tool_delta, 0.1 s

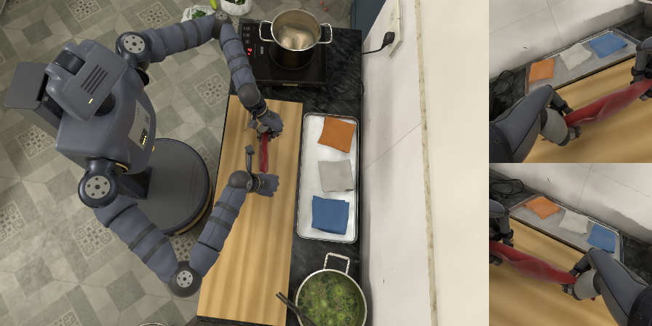R 81 1179 321, -11 94 31, 99 14 -10, 0, tips 14 31 126, 17 49 125, 7 44 67, -10 42 60, -22 40 54. L 98 1182 472, -15 95 -29, -99 -14 8, 9, tips 15 -20 124, 18 -44 123, 6 -44 68, -10 -41 61, -22 -41 54. Base. Camera 2007, 1 95 31, 100 -1 0

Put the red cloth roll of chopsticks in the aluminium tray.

R503518497502501500499t501511497i501493498m500500500r500500500l500500500 L500480496498500500498t500499500i500502499m500500500r500500500l500500500 B500500500
